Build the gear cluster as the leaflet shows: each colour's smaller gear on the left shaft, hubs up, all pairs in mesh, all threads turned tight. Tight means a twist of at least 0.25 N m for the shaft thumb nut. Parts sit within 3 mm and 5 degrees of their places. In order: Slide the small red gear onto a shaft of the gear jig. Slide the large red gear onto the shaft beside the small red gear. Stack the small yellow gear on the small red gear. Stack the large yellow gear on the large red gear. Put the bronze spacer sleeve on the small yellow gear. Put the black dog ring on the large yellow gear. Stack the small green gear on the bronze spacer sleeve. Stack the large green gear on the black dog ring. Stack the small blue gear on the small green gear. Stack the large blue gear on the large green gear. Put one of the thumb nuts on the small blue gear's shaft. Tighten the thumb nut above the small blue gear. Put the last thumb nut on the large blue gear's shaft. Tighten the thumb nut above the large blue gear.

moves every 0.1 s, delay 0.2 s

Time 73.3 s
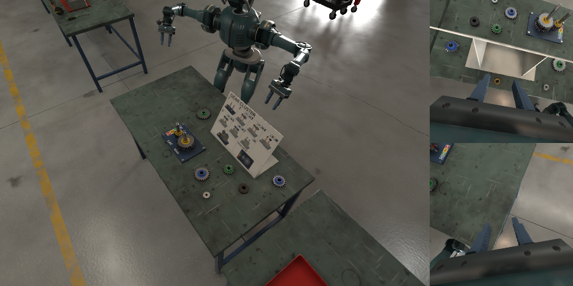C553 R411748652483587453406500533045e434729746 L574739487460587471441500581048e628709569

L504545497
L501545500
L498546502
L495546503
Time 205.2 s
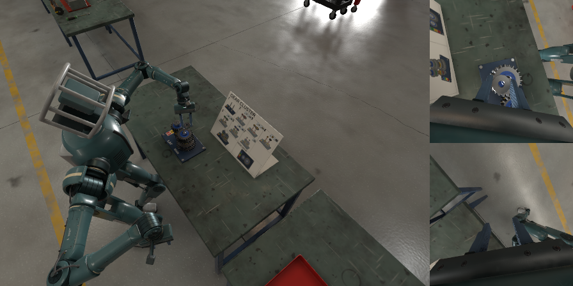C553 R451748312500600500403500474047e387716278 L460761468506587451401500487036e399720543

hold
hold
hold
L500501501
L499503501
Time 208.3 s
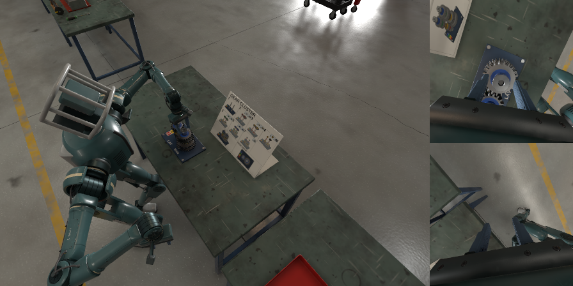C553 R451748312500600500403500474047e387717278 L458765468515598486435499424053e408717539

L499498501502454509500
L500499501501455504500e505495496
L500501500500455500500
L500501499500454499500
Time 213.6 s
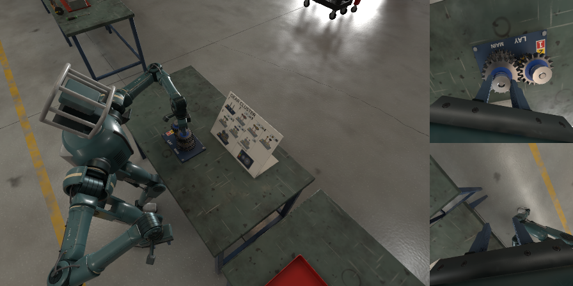C553 R451748312500600500403500474047e387716278 L457769468501600499493501600036e418717533

L499500500500526501500
L499500500501520501500
L499500500500519501500
L499500500500519501500e501497499
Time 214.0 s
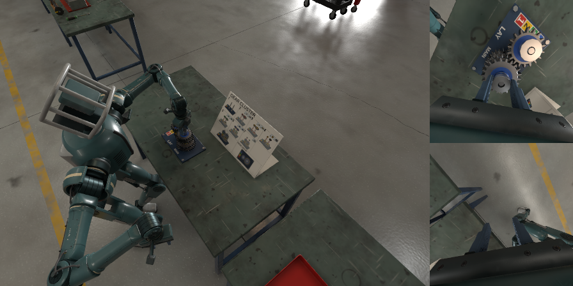C553 R451748312500600500403500474047e387716278 L457769468501600500552500585036e418718533

L499500500500517500500
L499500500500510500500
hold
hold
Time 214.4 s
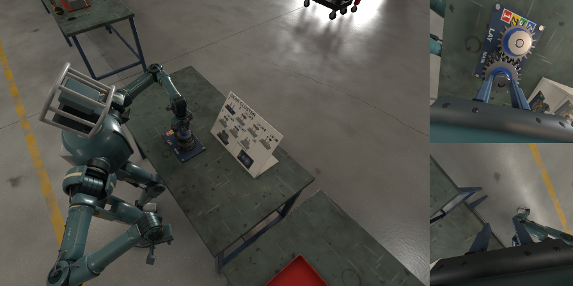C553 R451748312500600500403500474047e387716278 L457769468501600500574500567036e418717533

L499500500500499501511
hold
hold
hold
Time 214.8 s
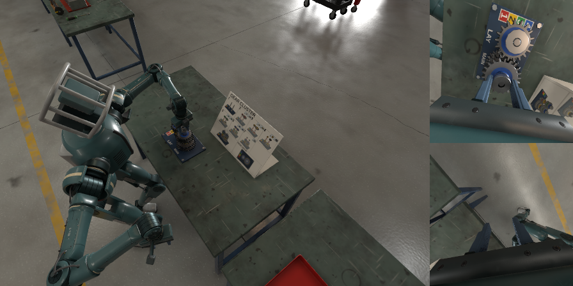C553 R451748312500600500403500474047e387716278 L457769468500600500576500565042e418717533

L501500500500494499500
L501500500501474499500
L500500500501453500500
L500500500500445500500
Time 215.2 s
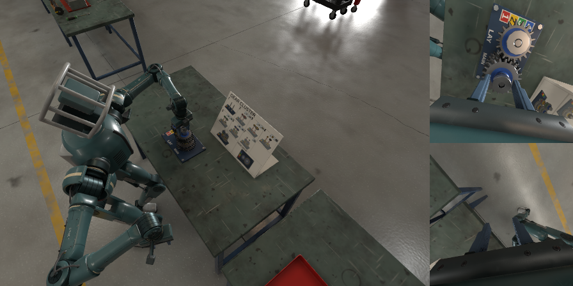C553 R451748312500600500403500474047e387716278 L457769468500600500573500568047e418717533

L500500500500444500500e499498501
L500500500500443500500
L500500500501443499500
L500500500501443500500e500498500
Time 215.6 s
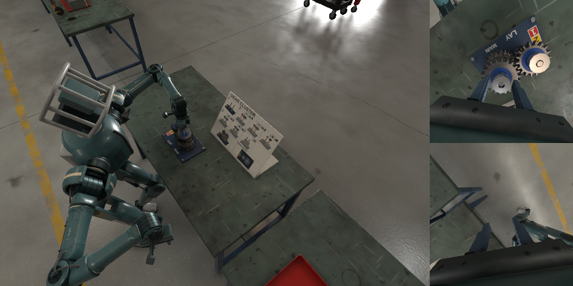C553 R451748312500600500403500474047e387716278 L457769468500600500504500600047e418717533

L500499500500444500500
L500499500500444499500
L500500500501443499500e500498500
L500501500501442500500
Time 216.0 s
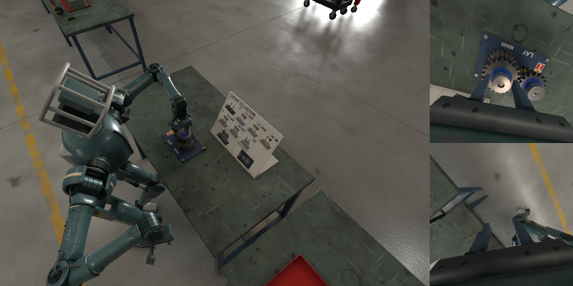C553 R451748312500600500403500474047e387716278 L457769468500600500426500567047e418717533

L500500500500443500500
L500500500500443500500e499498501
L500500500500443500500
L500500500501443499500
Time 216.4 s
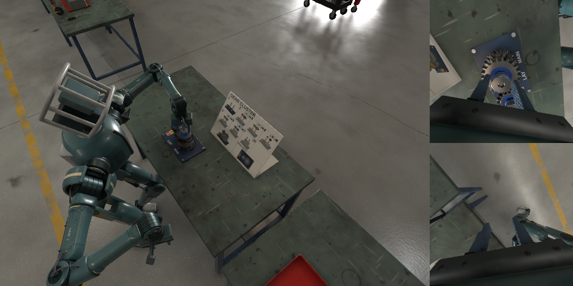C553 R451748312500600500403500474047e387716278 L457769468500600500401500486047e418716533

L500500500501443499500
L500500500500444500500e500496499
L500500500500444500500
L500499500500443500500
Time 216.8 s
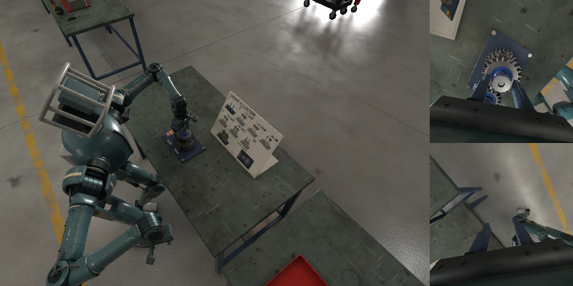C553 R451748312500600500403500474047e387716278 L457769468500600500448501415047e418716533

L500500500501443500500
L500500500501443500500
L500500500501443499500e500498500
L500500500501443499500
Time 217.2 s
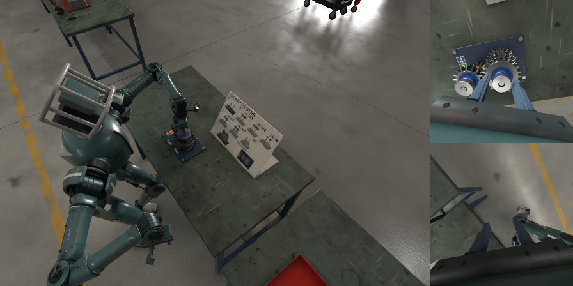C553 R451748312500600500403500474047e387716278 L457769468500600500541500409047e418715533

L500500500500448500500
L500500500500470500500
L500500500500491500500
hold
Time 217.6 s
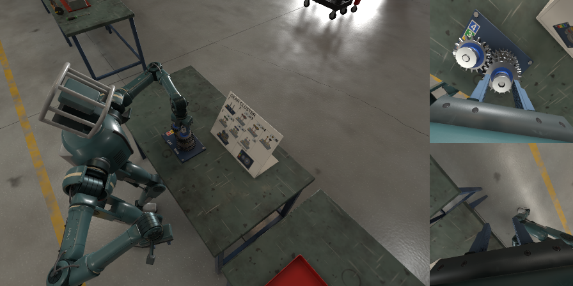C553 R451748312500600500403500474047e387716278 L457769468500600500592500460047e418715533

L500500500500500500500
hold
L500500500500500500460
L500500500500500500460
L500500500500500500460
L500500500500500500462
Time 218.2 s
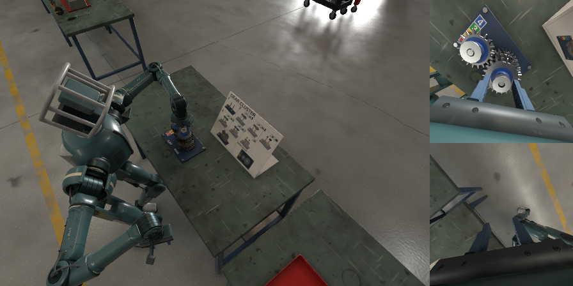C553 R451748312500600500403500474047e387716278 L457769468500600500595500468047e418715533

hold
hold
L499500500500506500500
L499500500500527501500e500497500
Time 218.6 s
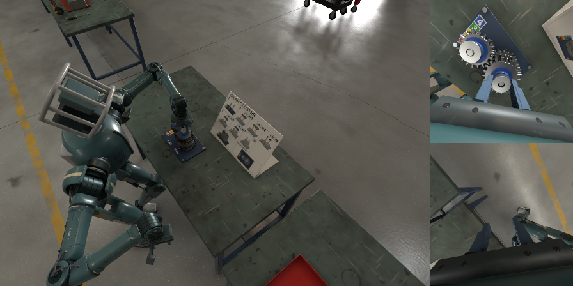C553 R451748312500600500403500474047e387716278 L457769468500600500595500468036e418715533

L499500500500547501500
L499500500499555501500
L499500500499557501500
L499500500500558501500e501500499
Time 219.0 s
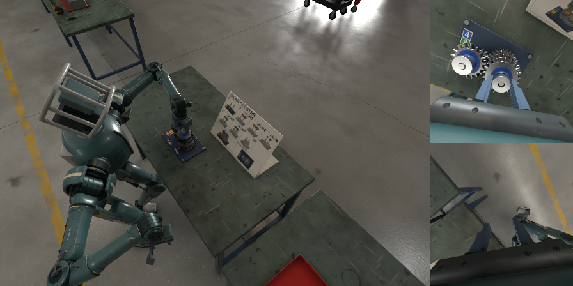C553 R451748312500600500403500474047e387716278 L457769468501600500568500427036e418715533

L499500500500557501500
L499500500499557501500
L499500500500557501500
L499500500500557501500e501498499
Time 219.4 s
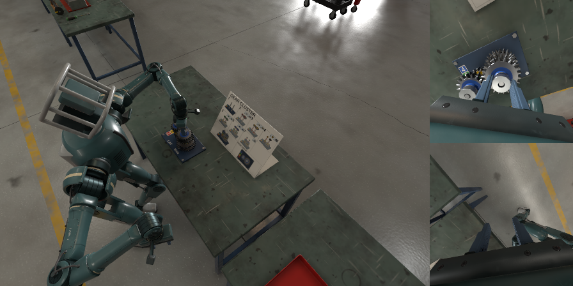C553 R451748312500600500403500474047e387716278 L457769468501600500488500401036e418715533

L499500500500557501500
L499500500500557501500
L499500500500557502500
L499500500500558502500
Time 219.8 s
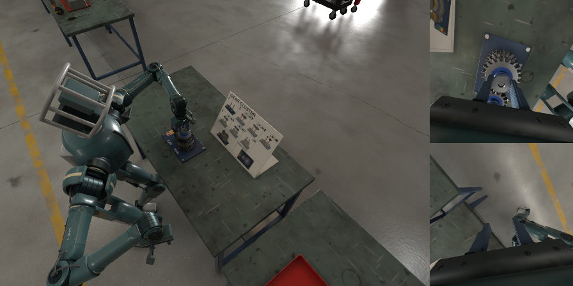C553 R451748312500600500403500474047e387716278 L457769468501600500416501446036e418715533

L499500500500557501500e500499500
L499500500500557501500
L499500500500557502500
L499500500500557502500
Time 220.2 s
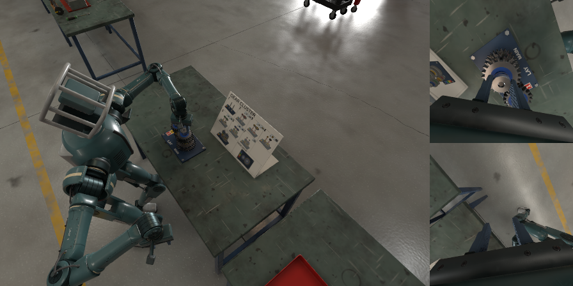C553 R451748312500600500403500474047e387716278 L457769468501600500405501530036e418716533

L499500500500557502500e502499498
L499500500500557502500
L499500500500557501500
L499500500500557501500
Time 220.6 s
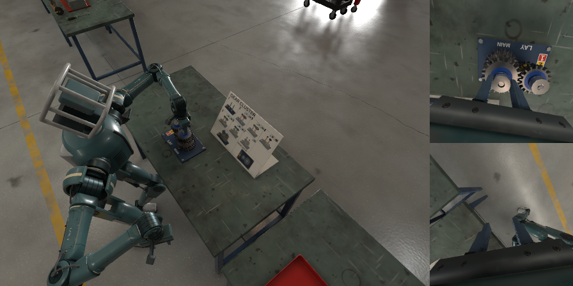C553 R451748312500600500403500474047e387716278 L457769468501600500462501592036e418717533

L500500500500556501500e501500500
L500500500500557501500
L500500500500551501500
L499500500500530501500
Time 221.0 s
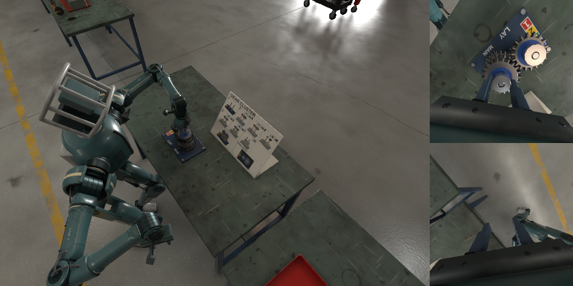C553 R451748312500600500403500474047e387716278 L457769468501600500546500589036e418717533

hold
hold
L499500500500500501511
hold
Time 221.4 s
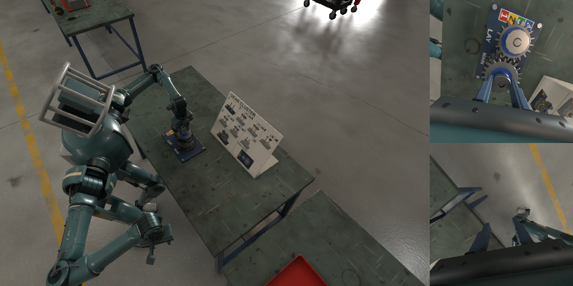C553 R451748312500600500403500474047e387716278 L457769468501600500575500566036e418718533

hold
L501500500
hold
L500500500500485500500
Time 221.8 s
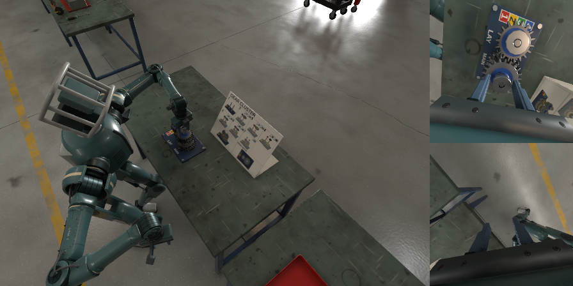C553 R451748312500600500403500474047e387716278 L457769468500600500575500566047e418718533

Re500501500 L500500500501462499500e500496500
L500500500501447499500
L500499500500444500500
L500500500500443500500
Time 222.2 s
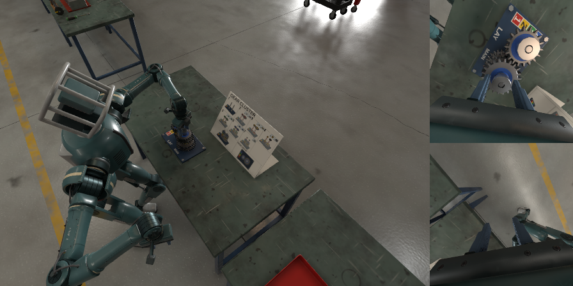C553 R451748312500600500403500474047e387716278 L457770468500600500546500589047e418717533

L500500500501443500500e500496500
L500500500501443500500
L500500500500443500500
L500500500500443499500
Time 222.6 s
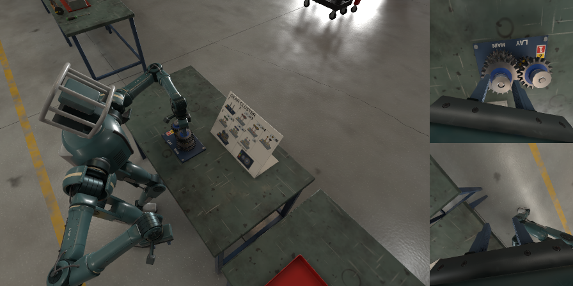C553 R451748312500600500403500474047e387716278 L457769468500600500461500592047e418717533

L500500500501443499500
L500500500501443500500
L500500500500443500500e499497501
L500500500500443500500
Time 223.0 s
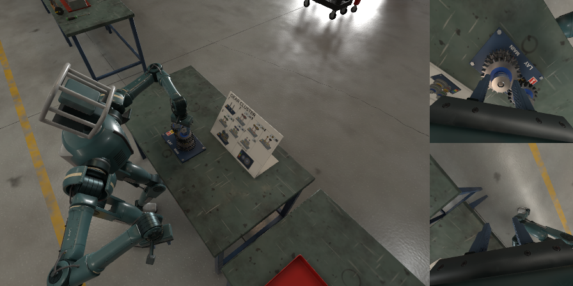C553 R451748312500600500403500474047e387716278 L457769468500600501404500530047e418717533

L500500500500443499500
L500501500501443499500
L500500500501443500500e500496500
L500499500500443500500
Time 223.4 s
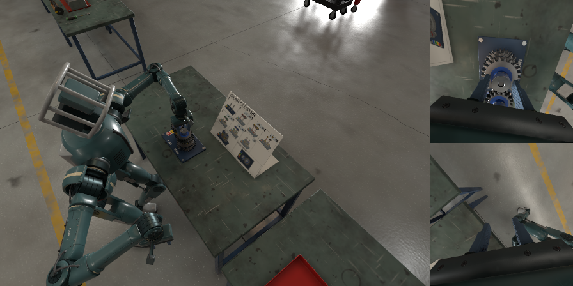C553 R451748312500600500403500474047e387716278 L457770468500600500416500446047e418716533

L500499500500443500500
L500500500500443500500
L500501500501444500500
L500500500501444500500e500496500
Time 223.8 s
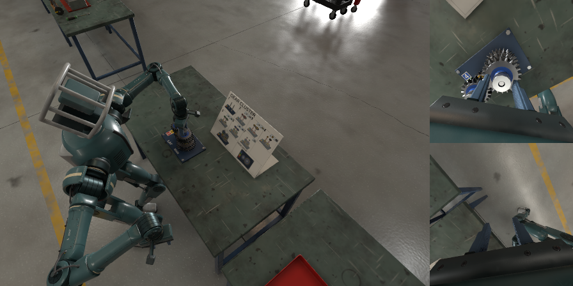C553 R451748312500600500403500474047e387716278 L457769468500600500499500400047e418716533

L500500499501443500500
L500500500501442499500
L500500500501443499500
L500500500500458500500
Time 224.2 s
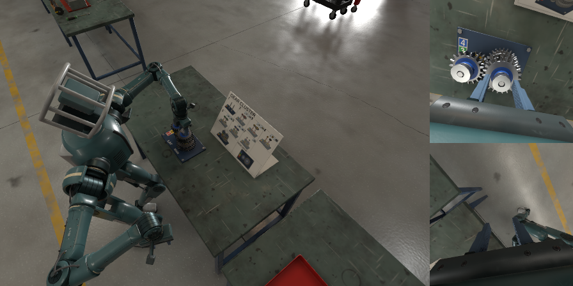C553 R451748312500600500403500474047e387716278 L457769468500600500568500427047e418715533

L500500500500482500500
hold
hold
L500500500500500500460
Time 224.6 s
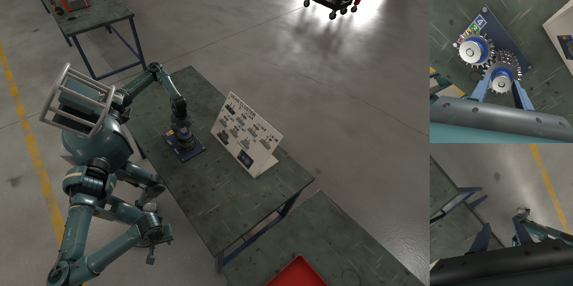C553 R451748312500600500403500474047e387716278 L457769468500600500595500468047e418715533

L500500500500500500460
L500500500500500500460
L500500500500500500462
hold
hold
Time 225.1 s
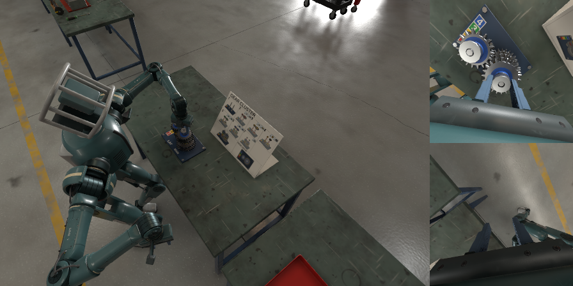C553 R451748312500600500403500474047e387716278 L457769468500600500595500468036e418715533

L499500500500506501500
L499500500500527501500e500497500
L499500500499547501500
L499500500499556501500
